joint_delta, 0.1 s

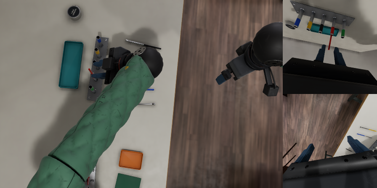R joints 108 57 -93 110 -78 97 -126, 717 -302 247, 0 0 -100, 0 100 0, 110. L joints 114 10 -125 84 76 -90 125, 932 53 152, 42 61 -67, -82 57 0, 28. Torso joints 565. Camera 675 36 967, 15 -9 -98, -46 -89 1

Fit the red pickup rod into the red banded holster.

R499500500500500499500500 L518491512506518483501500 T501
